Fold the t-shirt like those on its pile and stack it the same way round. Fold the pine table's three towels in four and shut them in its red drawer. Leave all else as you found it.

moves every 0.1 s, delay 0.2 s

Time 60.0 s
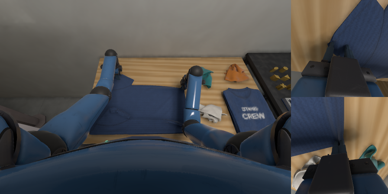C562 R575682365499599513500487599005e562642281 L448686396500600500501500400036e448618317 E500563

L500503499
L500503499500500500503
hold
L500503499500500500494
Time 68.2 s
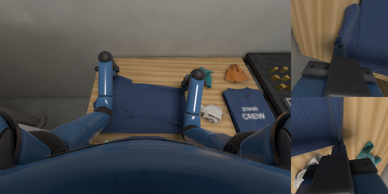C562 R575678362499597523500477597005e561644274 L448667383500597523500523403004e449636294 E500563

R501496493505500500500 L500490477504500500500
R500496493505500500500 L500492477504500500500
R500497493505499500500 L501493477503500500500
R500498492505499500500 L501494476503500500500
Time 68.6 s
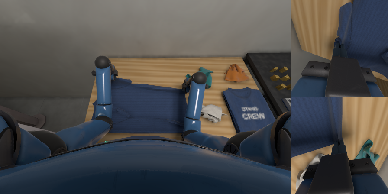C562 R575676359500596530500470596005e561646267 L448662373500596529500529404004e449641284 E500563

R500498492505500500500 L500495476504500500500
R500498492505501500500 L500495476504500500500
R500498491505500500500 L500495475503500500500
R500498491505500500500 L500497475503500500500
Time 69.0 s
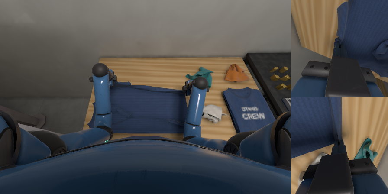C562 R575675356500593537499463593005e559647260 L448660362500594535500535406004e449645272 E500563

R500498492505500500500 L500498475503500500500
R500499491504500500500 L500499475
R500500491503500500500 L500501475499500500500
R500500491503500500500 L500503474498500500500
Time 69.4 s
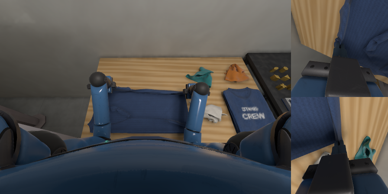C562 R575675352500590543499457590005e558647253 L448659351500592538500538408004e449647260 E500563

R501501491503500500500 L501503474498500500500
R501501491503500500500 L501504474498500500500
R500501492503500500500 L500504474498500500500
R499502491503500500500 L500505474498500500500
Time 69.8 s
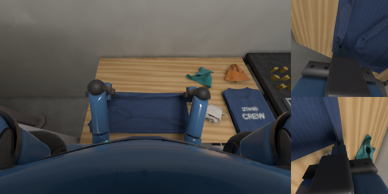C562 R575675348500588547499453588005e556648246 L448660339500593536500536407004e449648250 E500563

R500502492504500500500 L500506475497500500500
R500503491504500500500 L500508475495500500500
R500503491503500500500 L500510474494500500500
R500504492504500500500 L500512474494500500500
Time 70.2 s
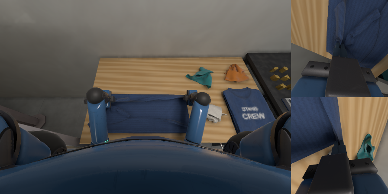C562 R575676343499585552499448585005e554647239 L448664326500595530500530405004e449647240 E500563

R500505492504500500500 L500514476494500500500
R500505492504500500500 L500516479494500500500
R501506494504500500500 L500517481494500500500
R500507495505500500500 L500519484494500500500
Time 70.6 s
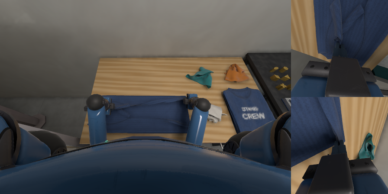C562 R575678340499583556499444583005e552646233 L448669317500598522500522402004e449646231 E500563

R500508496505500500500 L500521487495500500500
R500508496504500500500 L500520490496500500500
R500507497504500500500 L500519492496500500500
R500505498 L500515495
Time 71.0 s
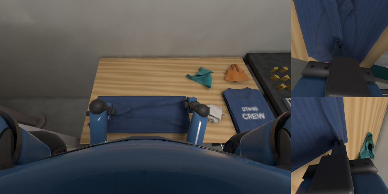C562 R575682338499579562499438579005e549644227 L448678311500599514500514401004e450644226 E500563

R500504499502500500500 L500510496498500500500
L500505498
hold
hold
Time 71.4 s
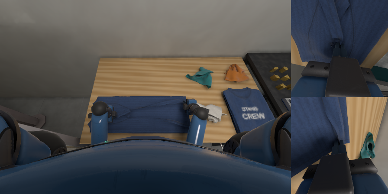C562 R575683338499576564499436576005e548644225 L448683309500599512500512401004e450644225 E500563

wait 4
R500497500500500500515 L500500499500500500515
R500495500500500500522 L500500498500500500526
R500494500 L500499497
R500494500 L500499496
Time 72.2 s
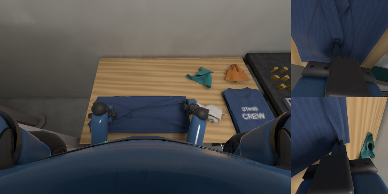C562 R575682338499576564499436576005e548644225 L448683309500599512500512401004e450644224 E500563

R500494499 L500499495
R500495497 L500498496
R500493494 L500494497
R500489491 L500491497
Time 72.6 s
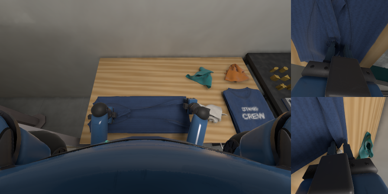C562 R575680337499576564499436576027e548644225 L448683307500599512500512401030e450643222 E500563

R500486490 L500488498
R500491493 L500487499
R500497497 L500492501
hold
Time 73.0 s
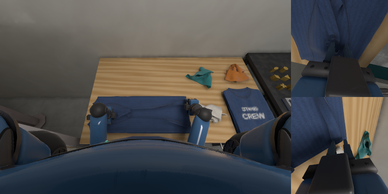C562 R575675334499576564499436576027e546643222 L448678306500599512500512401030e450644223 E500563

hold
hold
hold
hold
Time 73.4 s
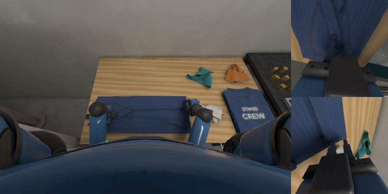C562 R575675333499576564499436576027e546643222 L448677306500599512500512401030e450644224 E500563

R500499500 L500499500
R500495501e501496501 L500495500e500495500
R500488501e500488500 L500488500e500488499
R500481500e500482500 L500481500e500482500
R500476499e500480500 L500476499e500480501
R500475499e500480501 L500475499e500480502
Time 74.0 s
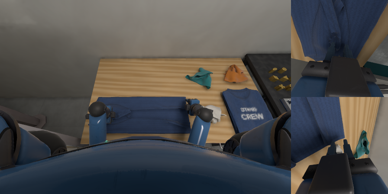C562 R575674333499576564499436576027e546643222 L448676306500599512500512401030e450644224 E500563

R500478500e500480501 L500478500e500480501
R500480500e500480500 L500480501e500480500
R500480500e500480500 L500480500e500480500
R500480500e500480500 L500480500e500480500
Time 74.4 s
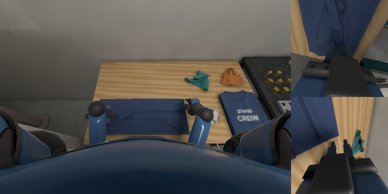C562 R575673333499577564499436577027e546643223 L448675306500599512500512401030e450644224 E500563

R500483500e500480500 L500484500e500479498
R500490500e500483499 L500490500e500482497
hold
hold
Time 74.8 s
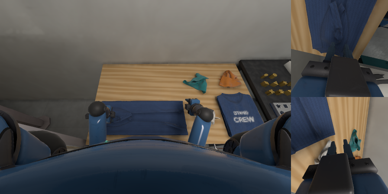C562 R575675333499577564499436577027e546643223 L448677306500599512500512401030e450644224 E500563

hold
hold
hold
B500499500
B498495502
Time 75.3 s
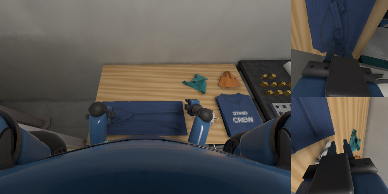C562 R575675333499577564499436577027e546643222 L448677306500599512500512401030e450644223 E500563

B497490504
B495484507
L503499499 B494479509
B492474511
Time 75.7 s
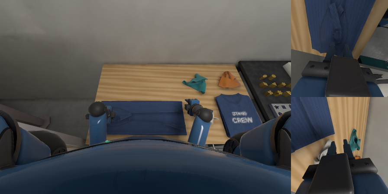C562 R576675333499577564499436577027e547643222 L448677306500599512500512401030e451644223 E500563

B491469512
B489465514
B489461516
B488458517
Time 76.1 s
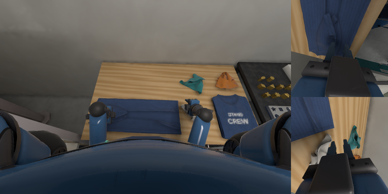C562 R575675333499577564499436577027e547643222 L448677306500599512500512401030e450644223 E500563

B487455518
B486454519
B486452520
B486452520
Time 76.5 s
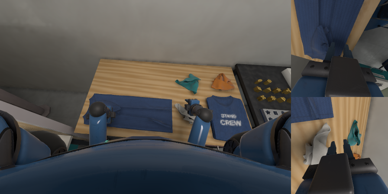C562 R575675333499577564499436576027e546643222 L448677306500599512500512401030e450644223 E500563

B486452520
B487452520
B487453519
B487456518
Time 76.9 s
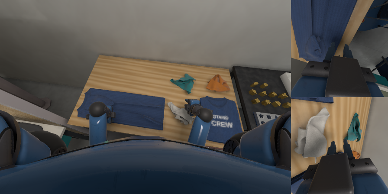C562 R575675334499576564499436576027e546643223 L448677306500599512500512401030e450644224 E500563

B488458517
B489461516
B490465514
B491470512
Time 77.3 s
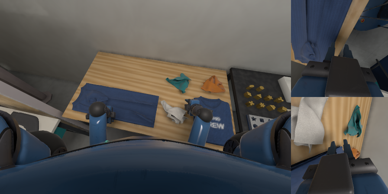C562 R575675334499576564499436576027e546643223 L448677306500599512500512401030e449644224 E500563

B492475511
B493479509
B495484506
B497490504
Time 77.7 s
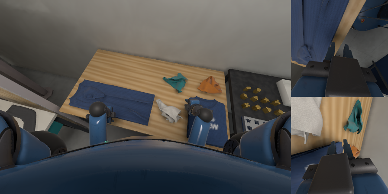C562 R575675333499576564499436576027e546643222 L448677306500599512500512401030e449644223 E500563

hold
hold
hold
hold
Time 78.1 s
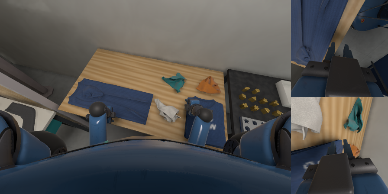C562 R575675333499576564499436576027e546643223 L448677306500599512500512401030e449644224 E500563

hold
hold
R499500501499502501500 L502499500500498500500
R495500502499505502500 L502500500500497500500
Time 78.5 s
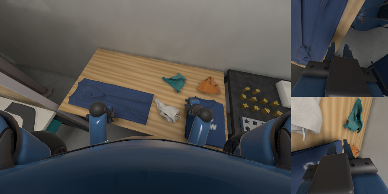C562 R575675333499576564499436576027e546643222 L448677306500599512500512401030e450644224 E500563

R491500504498508503500 L503501501499495500500
R488500505497510504503 L505500501499493499503
R487500506496512505500 L507500501499491499500
R486501506495514506500 L509501501499490500500
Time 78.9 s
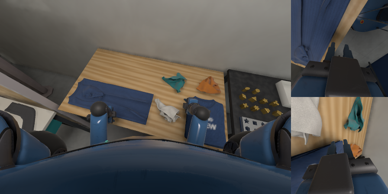C562 R572675335503578562511438578027e550643223 L450677306500599511508511401030e449644224 E500563

R485502507495515506500 L510501501499489500500
R484502507496515506500 L510501501499489499500
R483501507496514506500 L510501501499490499500
R483502507495514506503 L511502501499490499500
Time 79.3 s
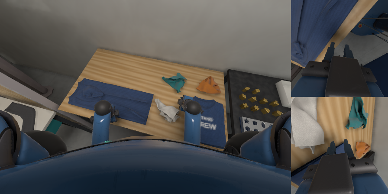C562 R565676338509583555534446577030e556645228 L454678307498600509524509403033e446644226 E500563

R483502508495515506500 L512502501499490499503
R483502508495515507500 L513502501499490499500
R483502508496514507500 L513503501499489499500
R483502509496514506500 L513503500499489499500
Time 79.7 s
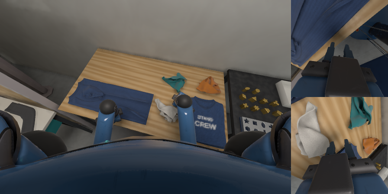C562 R557677341512588546555455570033e558647238 L459679307498600507539508408036e445645229 E500563

R482502509495514506500 L514503500499490499500
R482503508495514506504 L514503501499490499500
R481503508495515506500 L514504501499490499500
R481503509495515506505 L515504501499490499503
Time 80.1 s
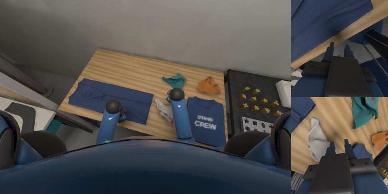C562 R549678345514592537573466558033e557648249 L465680307498600505554506416036e443646232 E500563

R482504509496514506500 L516504501499490499500
R482504509496514506500 L516504501499489499500
R481503509495514506500 L516505501499489499500
R480504510495514507500 L516506501499490499500
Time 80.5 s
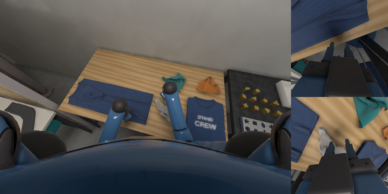C562 R541680349513595528588476542038e554647259 L472682308498600504567504426039e443646236 E500563

R480505510496514507500 L517505501499490499500
R481504509496514506504 L517506500499490499500
R481504509495514506500 L517506500499490499500
R480505510495515506505 L518506501499490498503
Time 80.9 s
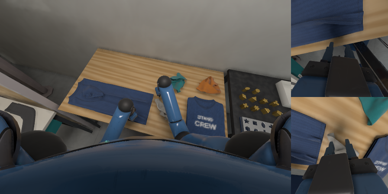C562 R532682354508598518597488522038e551645269 L480685308498600502578502438039e444647239 E500563

R480506510495515506500 L518507501499489499500
R480508510496514505500 L517509501499488499504
R480517510496514504500 L519515501500488499500
R480526511495514503500 L520521501500487500500
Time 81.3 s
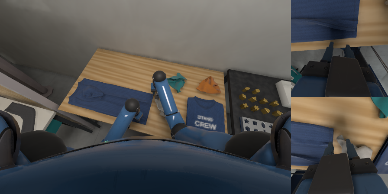C562 R522686359503600509600497497043e547642278 L489689309500600500589500455043e445647243 E500563

R482530510495513502500 L519524501500487500500
R485530509496511502500 L517524501500489499500
R488524507498508502500 L513519500500492499500
R492516505499505501500 L509512500500494499500
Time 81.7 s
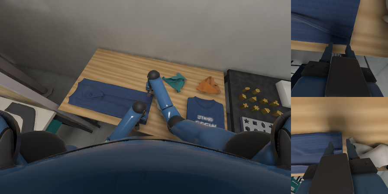C562 R515698363501600501598499480043e543638287 L496699309499600500595501470043e447647247 E500563

R496508502499503501500 L505506500
hold
hold
hold
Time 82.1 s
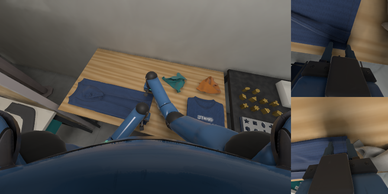C562 R513702364500600499597500475043e541636290 L499702309500600500597500475043e448648248 E500563

R499501500 L499501499
R498502500 L498502499
R497504499 L497504499
R496505499 L497505499
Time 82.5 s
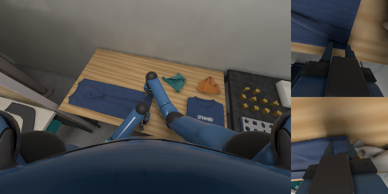C562 R513703364500600500597500475043e541636290 L498703309500600500597500475043e447648247 E500563

R497507499501499500500 L497506499
R498507500 L498507499
R500507499500500500500 L500508500
R500507500 L500507500
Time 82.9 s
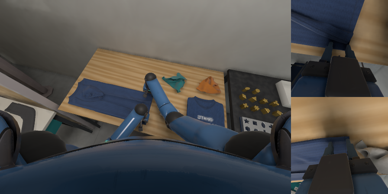C562 R511706364500600500597500476043e541636290 L497706309500600500597500475043e447647247 E500563

R500506500 L500505500
R500503500 L500503500
L500502500
hold
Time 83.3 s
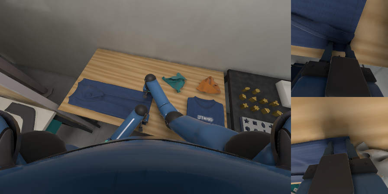C562 R511708364500600500597500475043e540636291 L497708309500600500597500475043e447648247 E500563

hold
R500502500
hold
R500503500 L500502500
L500503500
R500503500500500500490 L500503500500500500490
R500503500500500500490 L499502500500500500490
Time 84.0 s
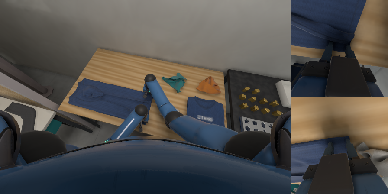C562 R511708364500600501597500475043e540636291 L497708309500600500597500475043e447648247 E500563

R500503500500500500490 L499502500500500501490
L500503500
hold
R501504499
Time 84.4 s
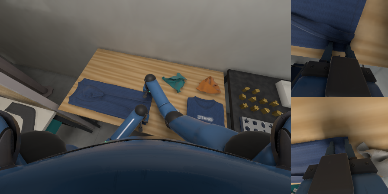C562 R511708364500600501597500475033e540636291 L497708309500600501597500475033e447648247 E500563

R501504500500500500490 L499503500500500500490
R501504500499500500490 L499503500500500500490
R501504499499500500490
hold
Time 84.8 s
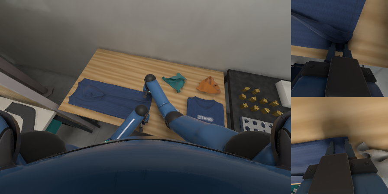C562 R511708365500600501597500475033e540636291 L497708309500600501597500475024e447648247 E500563

R500504500500500501490 L499503500499500500490
R500504500500500500490 L499503500499500500490
L499503500500500501490
R500503499
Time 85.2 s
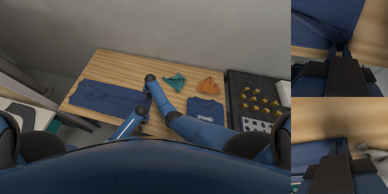C562 R511708365500600501597500475015e540636291 L497708309501600500597499475024e447648247 E500563

hold
hold
R501504499499500501492 L499502500499500500492
R501504499499500501492 L499503500499500500492
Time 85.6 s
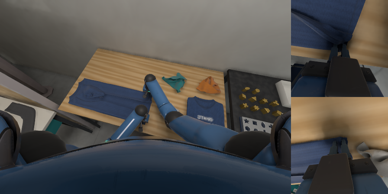C562 R511708364500600501597500475015e540636291 L497708309500600501597500475015e447647247 E500563

R501504500500500500503 L499503500500500501493
hold
hold
R500503499499500500497 L499503500499500500504
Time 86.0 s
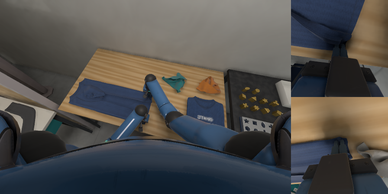C562 R511708365500600501597501475010e540636291 L497708309500600501597500475006e447648247 E500563

hold
R501504499
R501504499500500500504
hold
